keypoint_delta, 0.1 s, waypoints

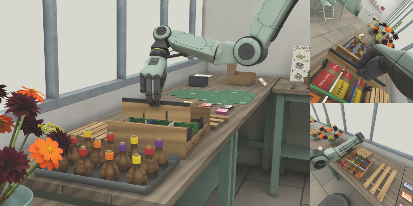R 6 296 1501, -2 100 -5, -34 -5 -94, 2, tips 20 45 148, 31 66 150, 9 66 150, -13 52 68. Base. Camera 467, 0 20 98, 100 -1 0

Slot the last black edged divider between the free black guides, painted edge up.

R499517498502500500504501508t501510497i499495498m499495498r500500500 B500500501
